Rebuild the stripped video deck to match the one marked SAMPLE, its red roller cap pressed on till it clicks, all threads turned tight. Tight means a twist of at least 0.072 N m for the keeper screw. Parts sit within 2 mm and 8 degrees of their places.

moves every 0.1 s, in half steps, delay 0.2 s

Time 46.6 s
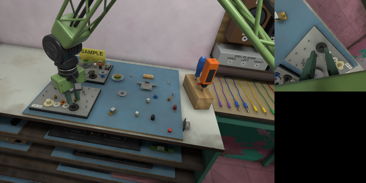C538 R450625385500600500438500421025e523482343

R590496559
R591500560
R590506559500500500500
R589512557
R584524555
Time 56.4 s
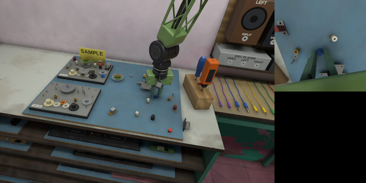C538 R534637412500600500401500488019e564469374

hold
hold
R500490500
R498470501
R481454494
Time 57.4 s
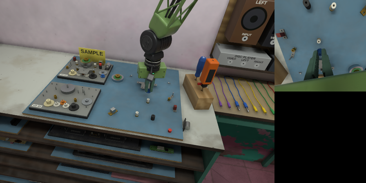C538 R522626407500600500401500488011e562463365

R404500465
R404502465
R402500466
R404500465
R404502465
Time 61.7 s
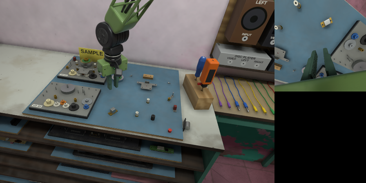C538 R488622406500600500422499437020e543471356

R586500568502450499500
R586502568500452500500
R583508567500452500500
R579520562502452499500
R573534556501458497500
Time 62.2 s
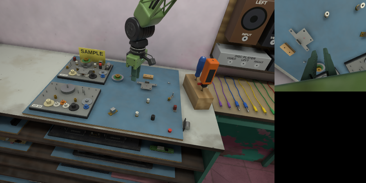C538 R511622425499600499459499409020e558469369

R549540537501472497500
R523538517500486500500
R507524505
hold
hold
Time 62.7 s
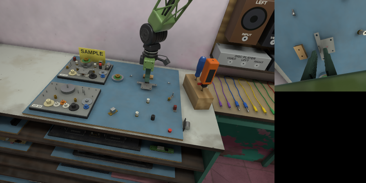C538 R525631436500600499486499401020e565474380

hold
R500512500500500500495
R500520500
R500522500
R500518500
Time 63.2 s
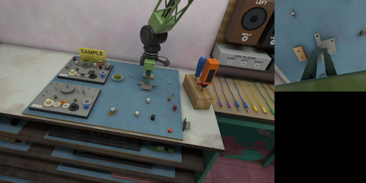C538 R525633436500600500486500401017e564475381

R500512500
hold
hold
R500500500502500499485
hold
R500500500500500500500
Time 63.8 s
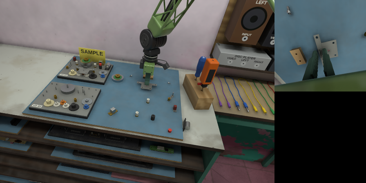C538 R525636436500600500486500401015e563477383

hold
hold
hold
R497488499
R496466497
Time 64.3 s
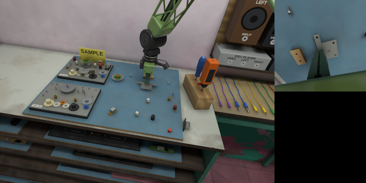C538 R525636436500600500486500401002e563477383

R478452489
R447450476
R418462465
R406478459
R402494457
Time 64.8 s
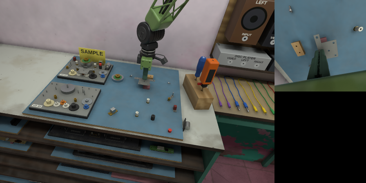C538 R519627433500600500486500401002e562472377

R402498457
R401498455
R401500455
R402500457
R402502457
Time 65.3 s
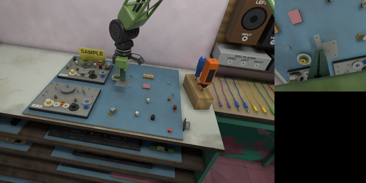C538 R492624421501600500486500401002e547475366

R401500455
R401500455
R402500457
R400502458
R402500457
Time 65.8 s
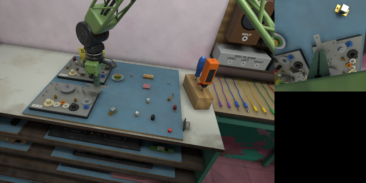C538 R465624408501600500486500401002e532482357

R405502458
R422508464
R451522476
R476522490
R492510498
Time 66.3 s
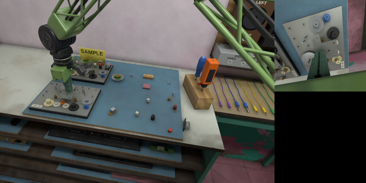C538 R439625396501600500486500401002e518492349

hold
hold
hold
R500504500
R500508500
R500510500
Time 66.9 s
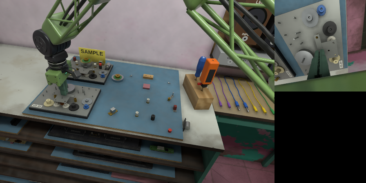C538 R436628395500600500486500401002e515495349

R500510500
R500508500
R500506500
hold
hold
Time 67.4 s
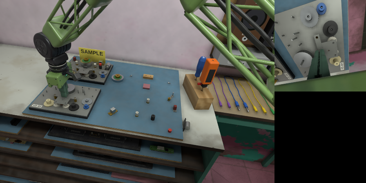C538 R436631395500600500486500401002e514496349

R500500500500500500510
hold
hold
hold
R500498500
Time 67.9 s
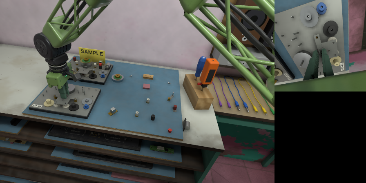C538 R436631395500600500486500401016e514496349

R500480500
R505458504
R527446522500494500500
R552450542500488500500
R571468557500484500500
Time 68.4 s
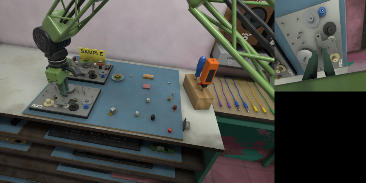C538 R437624396500600500487500401016e516493348

R580486564500482500500
R581498568500482500500
R582498569500482500500
R584500568499482498500
R583502567499482498500
